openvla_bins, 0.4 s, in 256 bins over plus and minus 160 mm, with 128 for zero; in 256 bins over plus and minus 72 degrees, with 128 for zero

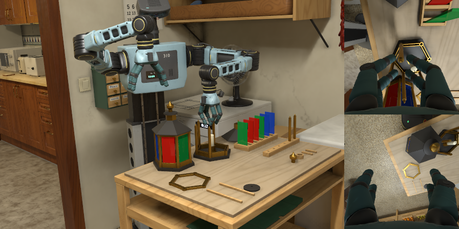R -90 -112 1496, 5 97 24, 91 -15 39, 112, tips 19 -66 131, 19 66 131, -19 66 131, -19 -66 131. L 172 31 1796, 5 97 24, 68 14 -72, 20, tips 19 17 131, 19 -19 131, -19 -15 131, -19 16 131. Base. Camera 616, -6 -97 -24

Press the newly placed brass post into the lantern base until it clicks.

128 128 128 128 128 128 255 128 128 128 128 128 128 128 128 128 128 128 128 129 135 130 128 128 128 43 128 128 128 128 128 128 128 128 128 128 128 128 128 128 128
